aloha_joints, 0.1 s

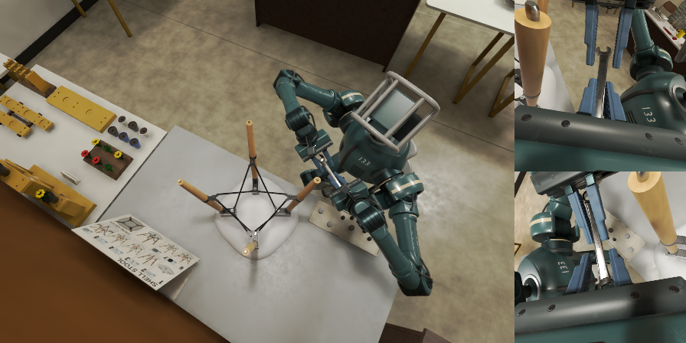R joints 125 19 -77 84 -30 84 -8, 306 59 1114, -31 57 -76, 94 9 -32, 28. L joints 105 64 -55 118 -35 68 -8, 296 105 1099, 0 -89 -46, -98 -9 17, 12. Torso joints 182. Base. Camera 625 372 2003, -10 -39 -91, -93 36 -6
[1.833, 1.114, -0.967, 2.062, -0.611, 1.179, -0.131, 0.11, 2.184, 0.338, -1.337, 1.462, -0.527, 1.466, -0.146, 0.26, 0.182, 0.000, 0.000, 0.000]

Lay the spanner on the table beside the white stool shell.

[1.835, 1.112, -0.967, 2.060, -0.610, 1.180, -0.130, 0.00, 2.199, 0.340, -1.361, 1.472, -0.510, 1.447, -0.156, 0.26, 0.181, 0.000, 0.000, 0.000]
